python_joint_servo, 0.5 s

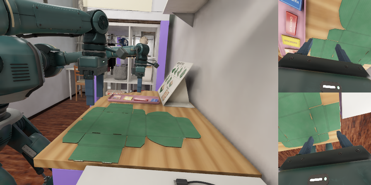R joints 111 42 -93 101 -72 97 -120, 445 -170 160, -1 2 -100, 0 -100 -2, 77. L joints 102 32 -95 69 -79 95 -143, 566 208 115, -2 -3 -100, 0 -100 3, 76. Torso joints 265. Base. Camera 590 -614 285, -3 97 -23, 100 4 5
right.servo_j([1.930, 0.727, -1.630, 1.761, -1.261, 1.684, -2.095])
right.gripper.move(0.077)
left.servo_j([1.776, 0.561, -1.655, 1.203, -1.386, 1.652, -2.501])
left.gripper.move(0.076)
torso.move(0.265)
base.move(0.000, 0.000, 0.000)

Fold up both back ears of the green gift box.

right.servo_j([1.809, 0.601, -1.692, 1.369, -1.359, 1.595, -2.377])
right.gripper.move(0.015)
left.servo_j([1.714, 0.576, -1.675, 1.236, -1.418, 1.581, -2.490])
left.gripper.move(0.014)
